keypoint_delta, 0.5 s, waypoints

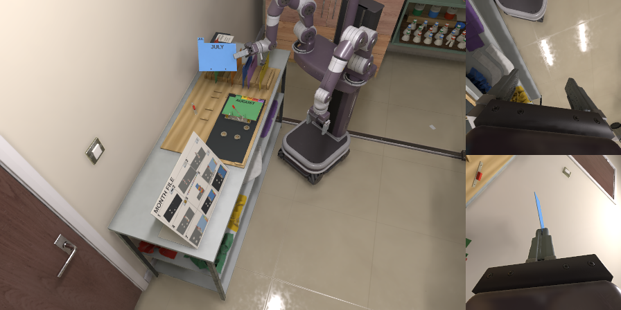R -62 1182 1507, -88 -3 -48, 36 -72 -60, 0. L 350 1369 1143, 0 100 0, 65 0 -76, 94. Base. Camera 1482, -5 81 58, 100 6 0

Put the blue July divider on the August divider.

R604619366480513570466511586 L500500499501500501501500501 B500500500
